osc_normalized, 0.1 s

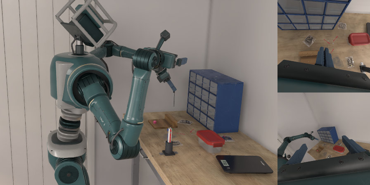R 319 -362 1401, 67 74 -7, 73 -67 -15, 110. L 592 255 1119, 58 -18 -80, -28 -96 1, 3. Base. Camera -115 -1514 1576, 26 93 -25, 96 -26 3

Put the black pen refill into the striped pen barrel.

[0.000, 0.000, 0.000, 0.000, 0.000, 0.000, -1.00, -0.048, -0.107, 0.023, 0.009, 0.009, -0.114, 1.00, 0.000, 0.000, 0.000]
